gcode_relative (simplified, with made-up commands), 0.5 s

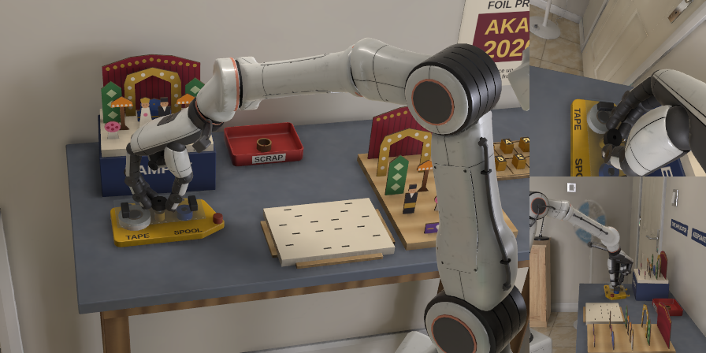R 667 -33 58, 0 1 -100, 97 22 0, 21, tips 22 44 176, 33 86 177, 9 85 178, -14 60 80, -31 59 72. Camera -136 987 1025, 41 -71 -58, -85 -52 4

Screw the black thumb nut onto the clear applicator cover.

G91 G1 X-0.8 Y-0.2 Z-0.3 A-0.3 B0.2 C-20.7 S6.0
